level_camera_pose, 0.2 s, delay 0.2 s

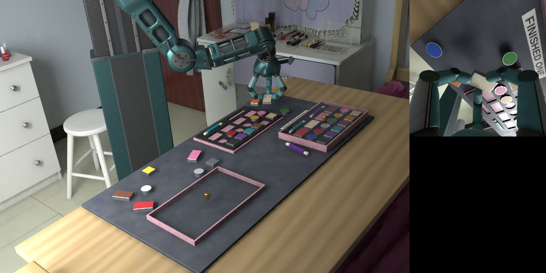R 155 679 1506, 0 100 0, -21 0 -98, 31, tips 0 -21 134, 22 12 137, -22 13 136. Base. Camera 730, -5 47 88, 100 10 0
R539670626500600500479500402031t500500500i500500500m500500500 B500500500

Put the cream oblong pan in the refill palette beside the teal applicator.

R521669610501600500453500412016t500500501i490496494m510495494
